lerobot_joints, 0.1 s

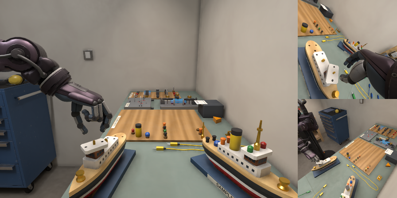R joints 77 123 -79 86 91 -48 5, 212 -687 186, 4 -10 -99, 77 -64 9, 27, tips 12 19 104, 20 59 105, 5 59 106, -9 34 55, -18 33 50. Torso joints 654. Base. Camera -12 -1023 357, 77 59 -26, 60 -80 -1
{"j1.pos": 76.8, "j2.pos": 122.8, "j3.pos": -79.5, "j4.pos": 85.7, "j5.pos": 90.9, "j6.pos": -48.0, "j7.pos": 4.8, "grip.pos": 34, "thumb_x.pos": 12.4, "thumb_y.pos": 19.4, "thumb_z.pos": 104.3, "index_x.pos": 19.9, "index_y.pos": 59.3, "index_z.pos": 105.4, "middle_x.pos": 5.2, "middle_y.pos": 59.5, "middle_z.pos": 105.6, "ring_x.pos": -8.6, "ring_y.pos": 33.7, "ring_z.pos": 55.3, "little_x.pos": -18.1, "little_y.pos": 32.9, "little_z.pos": 49.7, "t1.pos": 654.5, "forward.pos": 0.0, "left.pos": 0.0, "turn_left.pos": 0.0}

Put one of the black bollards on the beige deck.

{"j1.pos": 73.5, "j2.pos": 116.9, "j3.pos": -77.7, "j4.pos": 86.9, "j5.pos": 85.2, "j6.pos": -47.1, "j7.pos": 14.8, "grip.pos": 34, "thumb_x.pos": 12.4, "thumb_y.pos": 19.2, "thumb_z.pos": 104.9, "index_x.pos": 20.2, "index_y.pos": 59.0, "index_z.pos": 105.7, "middle_x.pos": 5.2, "middle_y.pos": 59.5, "middle_z.pos": 105.5, "ring_x.pos": -8.7, "ring_y.pos": 34.3, "ring_z.pos": 54.5, "little_x.pos": -17.8, "little_y.pos": 33.4, "little_z.pos": 49.3, "t1.pos": 654.4, "forward.pos": 0.0, "left.pos": 0.0, "turn_left.pos": 0.0}
